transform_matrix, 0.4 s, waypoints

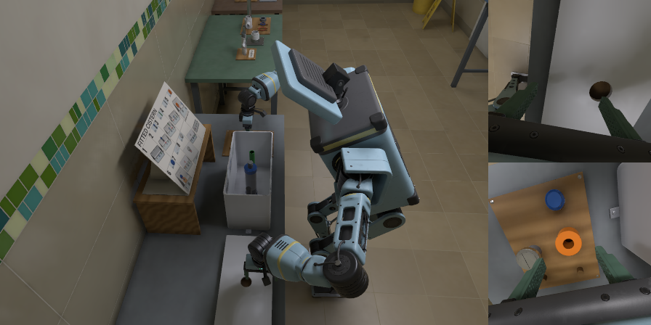R 467 -368 120, -1 0 -100, 2 100 0, 79. L 369 420 72, 1 -1 -100, 100 -1 1, 98. Base. Camera 338 1028 1264, 8 -71 -70, -100 -8 -4
right matrix: -1.000 0.020 -0.006 0.467 0.020 1.000 0.002 -0.368 0.006 0.002 -1.000 0.120; gripper: 0.079
left matrix: 0.008 1.000 0.009 0.369 1.000 -0.008 -0.007 0.420 -0.007 0.009 -1.000 0.072; gripper: 0.098
base: 0.000 0.000 0.000

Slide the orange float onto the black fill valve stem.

right matrix: -0.989 -0.146 -0.001 0.469 -0.146 0.989 -0.001 -0.371 0.001 -0.001 -1.000 0.072
left matrix: 0.008 1.000 0.009 0.369 1.000 -0.008 -0.008 0.420 -0.007 0.009 -1.000 0.072
